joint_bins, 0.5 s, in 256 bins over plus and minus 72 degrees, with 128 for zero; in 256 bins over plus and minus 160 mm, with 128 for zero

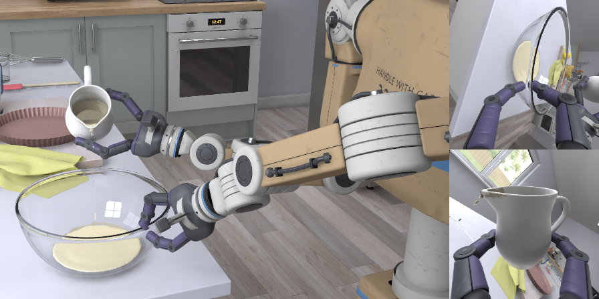R joints 1 -7 1 107 29 -1 30, 506 -422 1125, 82 -54 19, -50 -51 70, 84, tips 0 -52 146, 0 49 147. L joints 87 -10 -122 72 -11 -15 -70, 464 -174 1000, 39 -69 -61, 30 -53 79, 6, tips 0 18 145, 0 -5 145. Torso joints 607. Camera 737 749 1540, -37 -85 -37, -92 39 3

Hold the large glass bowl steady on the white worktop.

132 123 126 137 138 108 143 140 128 128 128 128 128 128 128 128 128 128 128 128 128 0 128 128 128 128 128 128 127
